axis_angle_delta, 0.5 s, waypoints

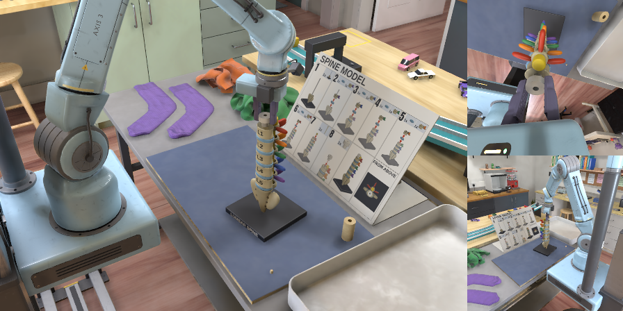R 473 -97 311, 0 0 -100, 53 -85 0, 27. Base. Camera -48 -874 871, 39 72 -58, 87 -49 -2

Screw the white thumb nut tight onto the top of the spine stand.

position: -1.2 -0.1 -0.1; rotation: 0.00 0.00 -1.00 57.6; gripper: 0.0
base: 0.0 0.0 0.0
